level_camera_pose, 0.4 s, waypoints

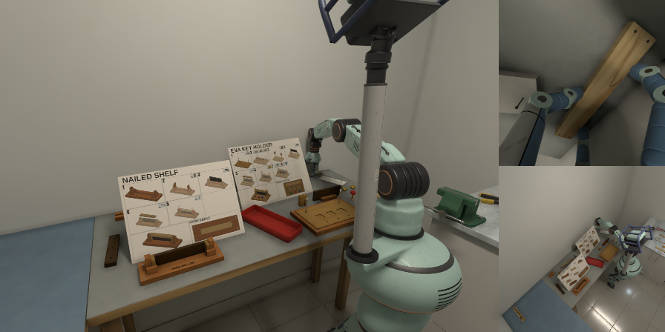R 371 619 1497, -2 100 2, -48 -3 88, 84, tips 0 -6 145, 61 37 146, -61 38 146. Base. Camera 634, 0 35 94, 100 0 0
R593655624498600502452497588084t500500500i500500500m500500500 B500500500

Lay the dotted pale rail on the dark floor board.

R593650624498600503452497588069t500495502i497487501m506486502
